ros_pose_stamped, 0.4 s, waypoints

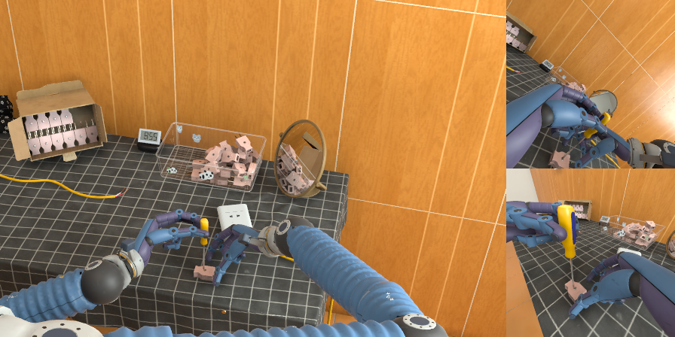R 676 -294 628, -31 56 -77, 88 47 -1, 37, tips 15 4 144, 15 78 142, 6 35 80, -9 31 70. L 662 -265 748, 42 -91 -2, -91 -42 -3, 13, tips 17 -27 145, 24 -55 142, 7 -54 142, -9 -29 61. Camera -521 -616 1936, 76 15 -64, 22 -97 3
right_pose: {position: {x: 0.6759, y: -0.2937, z: 0.6276}, orientation: {x: -0.483, y: -0.806, z: -0.173, w: 0.295}}
right_gripper: {position: 0.0372}
right_thumb: {thumb_x: 0.0154, thumb_y: 0.0040, thumb_z: 0.1437}
right_index: {index_x: 0.0153, index_y: 0.0775, index_z: 0.1425}
right_middle: {middle_x: 0.0064, middle_y: 0.0347, middle_z: 0.0796}
right_ring: {ring_x: -0.0089, ring_y: 0.0313, ring_z: 0.0702}
left_pose: {position: {x: 0.6621, y: -0.2654, z: 0.7485}, orientation: {x: 0.597, y: -0.394, z: 0.596, w: 0.366}}
left_gripper: {position: 0.0130}
left_thumb: {thumb_x: 0.0170, thumb_y: -0.0267, thumb_z: 0.1448}
left_index: {index_x: 0.0238, index_y: -0.0551, index_z: 0.1423}
left_middle: {middle_x: 0.0070, middle_y: -0.0544, middle_z: 0.1424}
left_ring: {ring_x: -0.0088, ring_y: -0.0290, ring_z: 0.0614}

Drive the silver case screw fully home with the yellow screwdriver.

right_pose: {position: {x: 0.6762, y: -0.2940, z: 0.6273}, orientation: {x: -0.483, y: -0.806, z: -0.173, w: 0.295}}
right_gripper: {position: 0.0363}
right_thumb: {thumb_x: 0.0150, thumb_y: 0.0039, thumb_z: 0.1436}
right_index: {index_x: 0.0154, index_y: 0.0776, index_z: 0.1425}
right_middle: {middle_x: 0.0065, middle_y: 0.0345, middle_z: 0.0804}
right_ring: {ring_x: -0.0089, ring_y: 0.0314, ring_z: 0.0699}
left_pose: {position: {x: 0.6620, y: -0.2657, z: 0.7485}, orientation: {x: 0.645, y: -0.300, z: 0.646, w: 0.277}}
left_gripper: {position: 0.0001}
left_thumb: {thumb_x: 0.0183, thumb_y: -0.0565, thumb_z: 0.1414}
left_index: {index_x: 0.0213, index_y: -0.0401, index_z: 0.1363}
left_middle: {middle_x: 0.0053, middle_y: -0.0419, middle_z: 0.1352}
left_ring: {ring_x: -0.0088, ring_y: -0.0294, ring_z: 0.0611}
